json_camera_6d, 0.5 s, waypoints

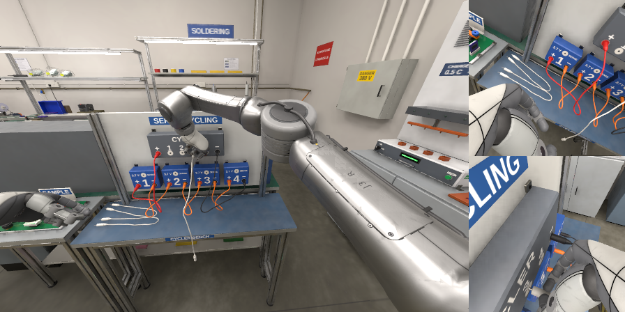R -171 -3 651, -45 57 69, 89 34 30, 0, tips 18 41 123, 19 61 124, 7 49 67, -11 47 60. L -373 151 394, 80 47 37, 47 -13 -87, 11, tips 17 -32 122, 18 -70 124, 6 -47 80, -11 -44 71. Base. Camera 1340, 0 -90 -44
{"right": {"position": [-0.171, -0.003, 0.651], "rotation": [0.068, -0.751, 0.657, 0.892, 0.341, 0.297], "gripper": 0.000, "thumb": [0.018, 0.041, 0.123], "index": [0.019, 0.061, 0.124], "middle": [0.007, 0.049, 0.067], "ring": [-0.011, 0.047, 0.060]}, "left": {"position": [-0.373, 0.151, 0.394], "rotation": [0.362, -0.873, 0.327, 0.473, -0.131, -0.871], "gripper": 0.011, "thumb": [0.017, -0.032, 0.122], "index": [0.018, -0.070, 0.124], "middle": [0.006, -0.047, 0.080], "ring": [-0.011, -0.044, 0.071]}, "base": [0.000, 0.000, 0.000]}

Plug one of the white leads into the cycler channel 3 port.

{"right": {"position": [-0.172, 0.001, 0.647], "rotation": [0.074, -0.756, 0.651, 0.893, 0.340, 0.294], "gripper": 0.000, "thumb": [0.018, 0.039, 0.123], "index": [0.019, 0.064, 0.124], "middle": [0.007, 0.049, 0.067], "ring": [-0.011, 0.047, 0.060]}, "left": {"position": [-0.373, 0.151, 0.394], "rotation": [0.362, -0.873, 0.327, 0.473, -0.131, -0.871], "gripper": 0.010, "thumb": [0.016, -0.031, 0.122], "index": [0.018, -0.070, 0.124], "middle": [0.006, -0.047, 0.080], "ring": [-0.011, -0.044, 0.070]}, "base": [0.000, 0.000, 0.000]}
